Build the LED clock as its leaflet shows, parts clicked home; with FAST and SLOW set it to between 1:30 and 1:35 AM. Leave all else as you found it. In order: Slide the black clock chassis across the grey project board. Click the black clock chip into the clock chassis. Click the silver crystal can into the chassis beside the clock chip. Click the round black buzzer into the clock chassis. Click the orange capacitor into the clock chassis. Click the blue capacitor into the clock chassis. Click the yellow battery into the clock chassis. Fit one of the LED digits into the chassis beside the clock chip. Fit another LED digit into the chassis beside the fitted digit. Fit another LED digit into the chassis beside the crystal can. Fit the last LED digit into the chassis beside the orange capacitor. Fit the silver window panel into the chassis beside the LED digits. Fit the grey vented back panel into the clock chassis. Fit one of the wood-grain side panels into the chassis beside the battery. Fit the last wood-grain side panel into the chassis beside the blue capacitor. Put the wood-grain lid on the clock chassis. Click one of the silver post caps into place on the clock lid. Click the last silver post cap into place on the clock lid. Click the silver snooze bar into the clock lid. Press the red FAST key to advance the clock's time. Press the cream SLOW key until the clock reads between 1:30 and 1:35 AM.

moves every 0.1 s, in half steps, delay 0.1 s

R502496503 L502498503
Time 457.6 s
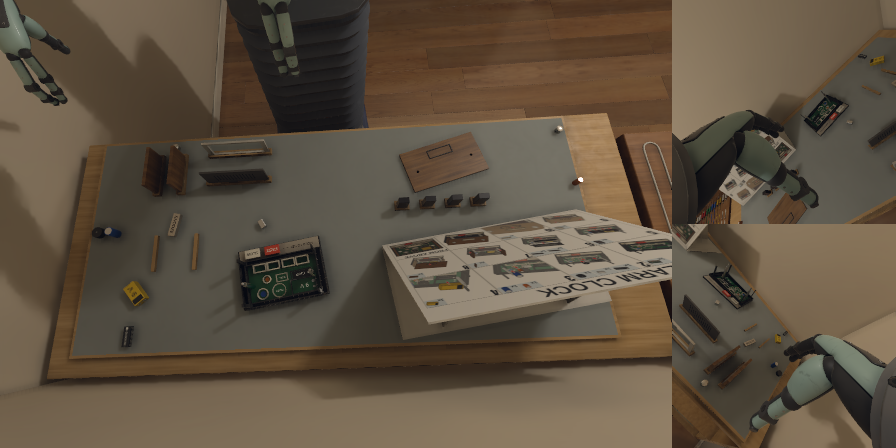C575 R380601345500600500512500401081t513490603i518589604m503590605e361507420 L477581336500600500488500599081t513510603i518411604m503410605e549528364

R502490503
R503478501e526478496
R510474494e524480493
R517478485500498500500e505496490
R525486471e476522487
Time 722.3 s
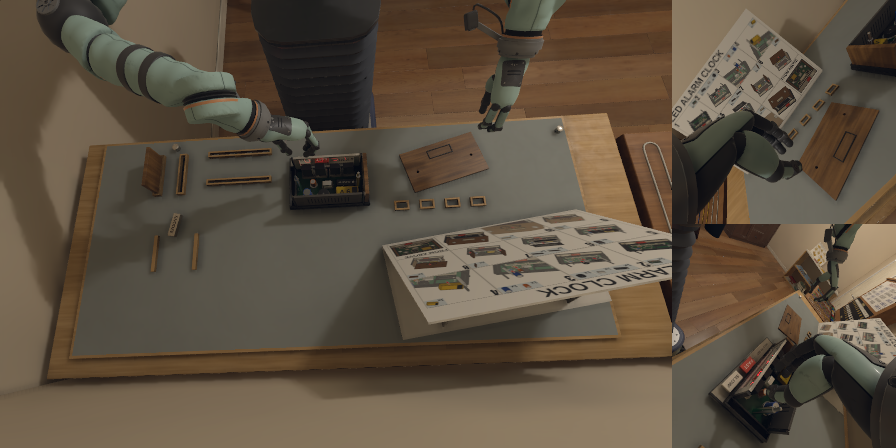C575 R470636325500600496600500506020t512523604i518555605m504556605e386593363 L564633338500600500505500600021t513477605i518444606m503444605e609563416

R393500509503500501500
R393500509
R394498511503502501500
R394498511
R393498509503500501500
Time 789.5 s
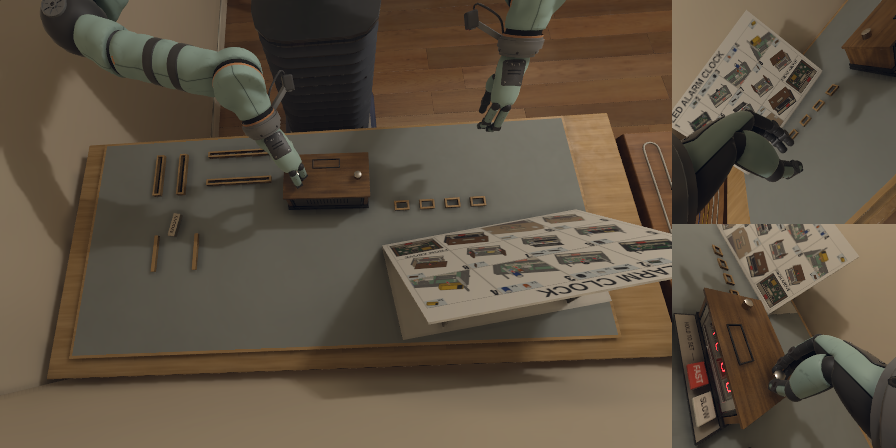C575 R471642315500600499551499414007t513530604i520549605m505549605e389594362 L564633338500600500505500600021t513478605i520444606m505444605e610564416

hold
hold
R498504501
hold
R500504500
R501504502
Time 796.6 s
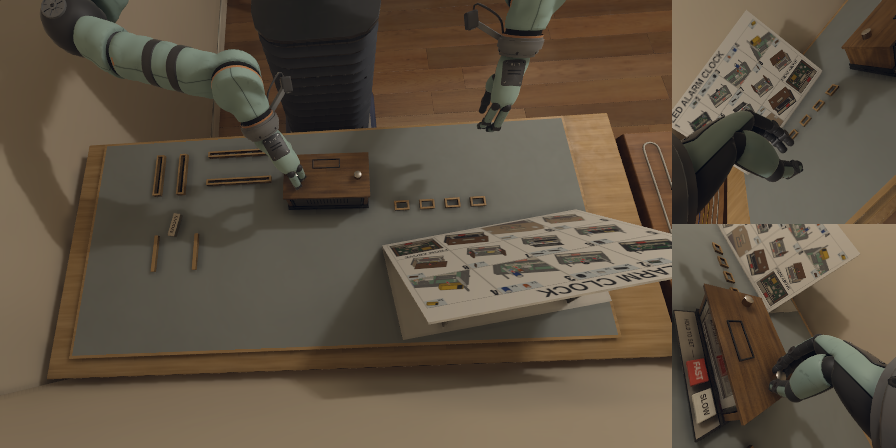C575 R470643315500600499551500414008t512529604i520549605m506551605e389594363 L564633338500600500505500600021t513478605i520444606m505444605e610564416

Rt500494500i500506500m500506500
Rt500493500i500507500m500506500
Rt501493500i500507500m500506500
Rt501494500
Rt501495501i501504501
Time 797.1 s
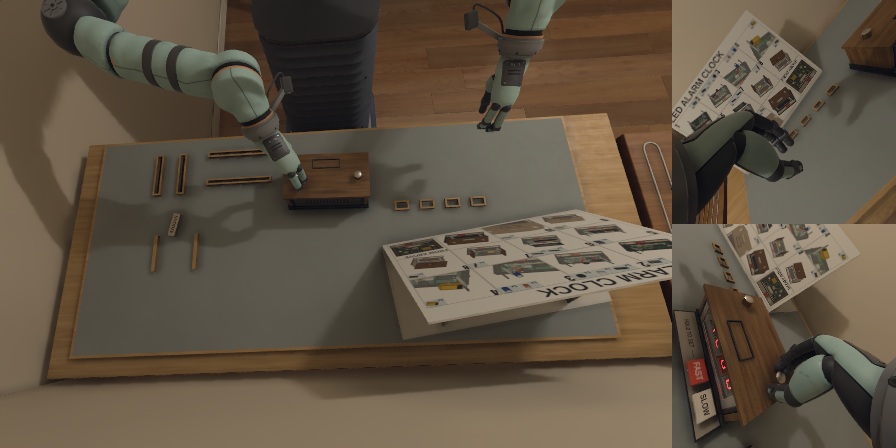C575 R470643315500600500551500414020t512523604i519556605m506557605e389594362 L564633338500600500505500600021t513478605i520444606m505444605e610564416

Rt500498501i501502501m500500501
R498498501t500506500i500499500m500498500
R498492501t501518495i499493498m499492497
R498482501t502527490i498487496m499487495
R498474504496500498500t499496501i500500501m500501501
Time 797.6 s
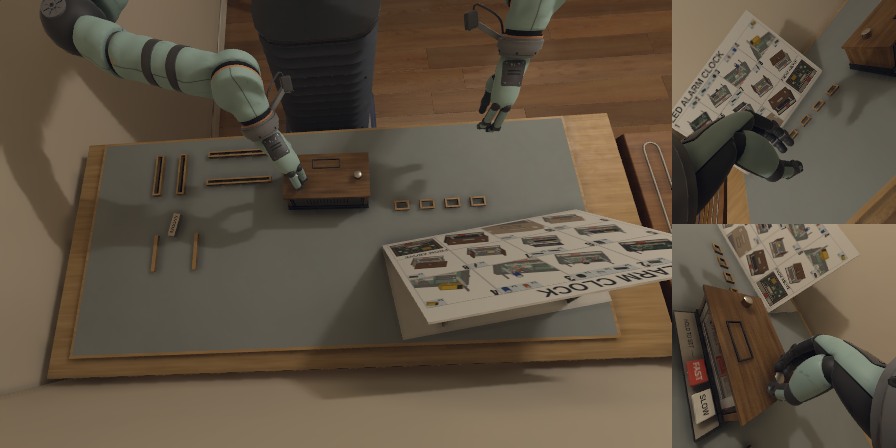C575 R470642315500600500551500414011t514530602i519554604m505553604e389594362 L563633338500600500505500600021t513478605i520444606m505444605e610564416

R498470501490500495500t499489503i501504502
R506478487489500493500t498487503i501504502m501504502e499498498
R512492477489500493500t499494501i501502500e510504494
R508500483t500499500m500501500e510510497
R503504493m500499500e504510500
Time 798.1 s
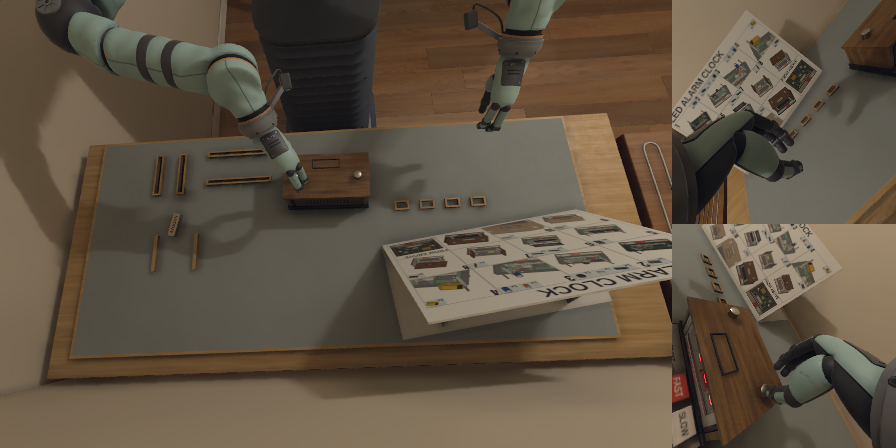C575 R472638311505600492551490414023t512521605i520556606m506557606e388593362 L563633338500600500505500600021t513478605i520444606m505444605e610564416

R498508501e503510501
R498510504t500501500e501510502
R497512502e501510502
R498516501e501510502
R498516501
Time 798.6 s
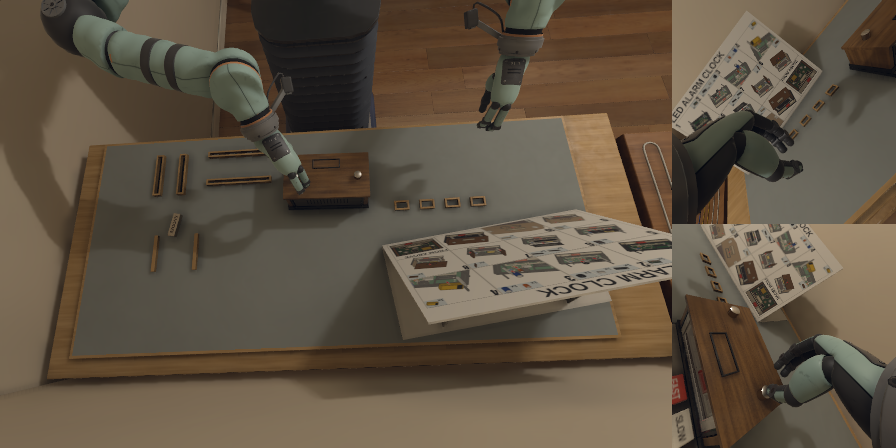C575 R472639311505599491551490414020t512524604i521557605m506556606e389594362 L563633339500600499505501600021t513478605i520444606m505444605e610564416

R497516499
Rt501498501
Rt501497501
R499508498
R500498500
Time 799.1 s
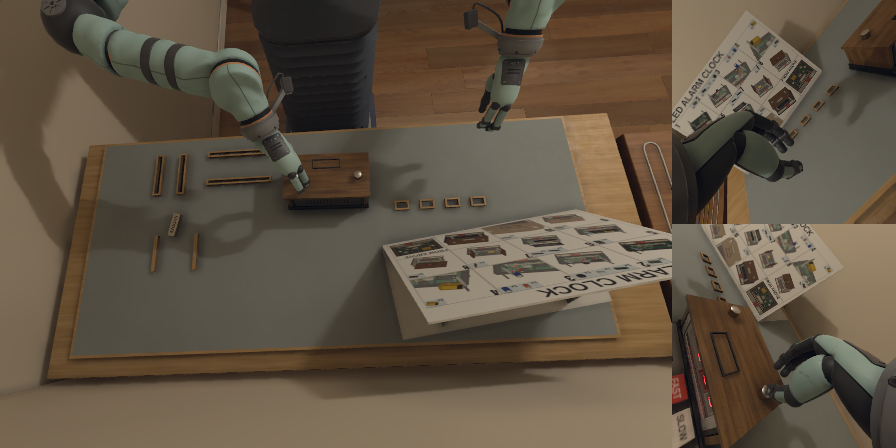C575 R472639311505600492551490414020t513524604i521557605m506556606e389594362 L563633339500600500505500600021t513478605i520444606m505444605e610564416

R498486501t501497501
R498476504t501498501
R499470505t500500501
R499472505t499501500
R499482503
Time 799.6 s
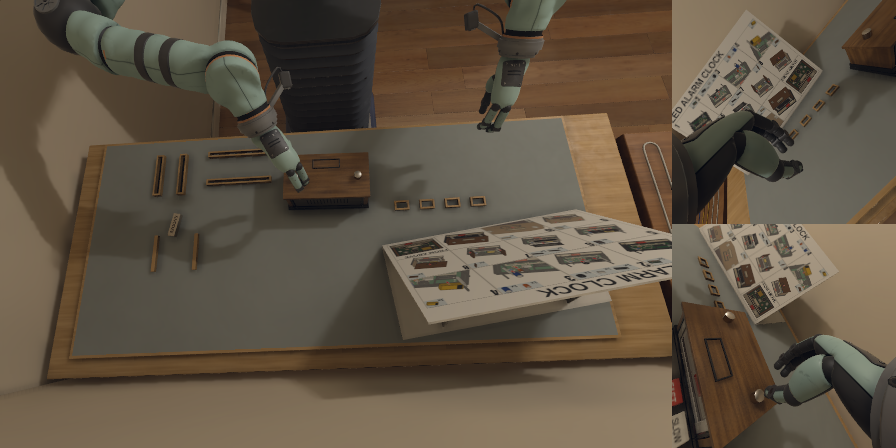C575 R472635311505599491551490414023t513521605i521557605m506556606e388592362 L564633338500600500505500600021t513478605i520444606m505444605e610564416

R498494501
hold
hold
hold
hold
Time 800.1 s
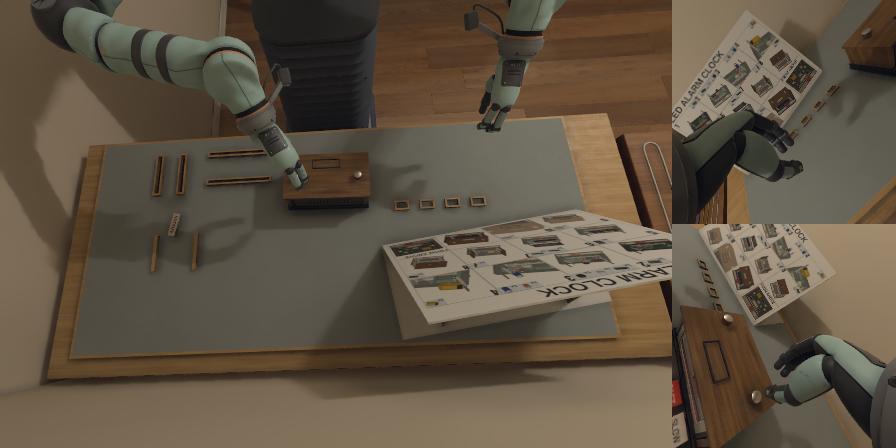C575 R472634311505599491551490414022t512522605i521557605m506556606e388591362 L564633338500600500505500600021t513478605i520444606m505444605e610564416

R497484502500498500500t500497499i499503500m500504499
R493470500500496500500
R480470498500492500500t500497500m500503500
R464476494500488500500i500501500
R443482490503484501500
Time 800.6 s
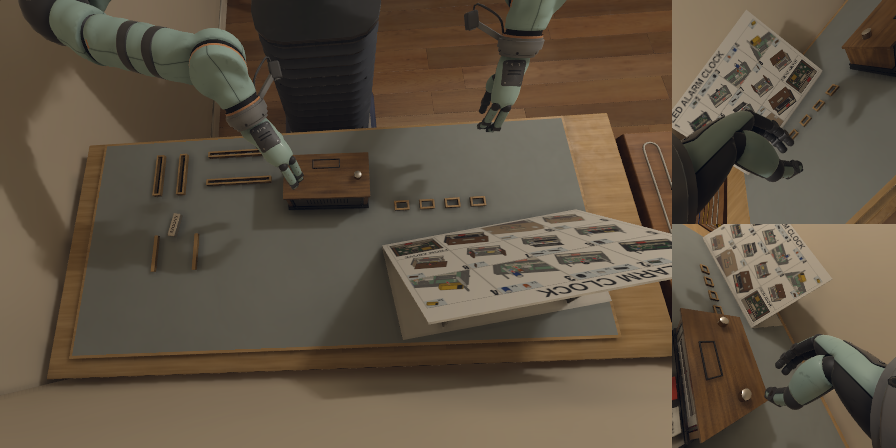C575 R468628310505600491556490418028t512519604i520559605m506560605e384587363 L564633338499600500505500600021t513478605i520444606m505444605e610564416

R424490487503478501500
R408494483503474501500
R399496480504472502500
R399498480502472503500
R402498482501472502500
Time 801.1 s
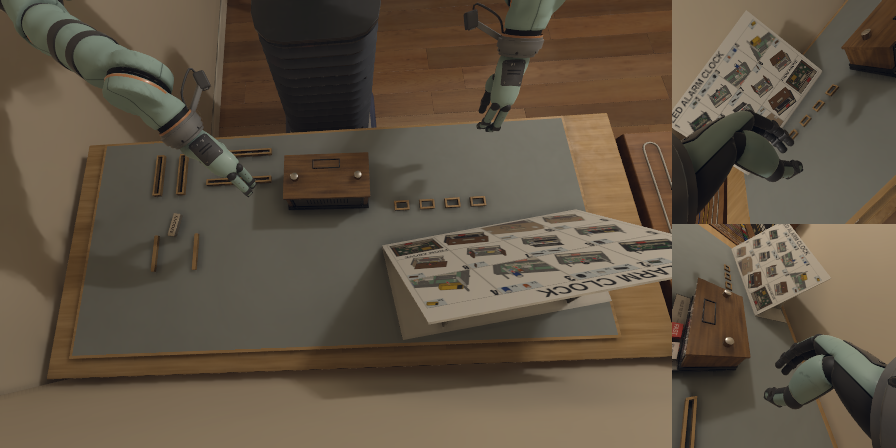C575 R446627306505600495572493431029t512519605i520560605m506560605e373585371 L563633338500600500505500600021t513478605i520444606m505444605e610564416

R413500485501474502500
R423502486502478503500
R429504487502478503500
R432508488501480502500
R436514487499482503500
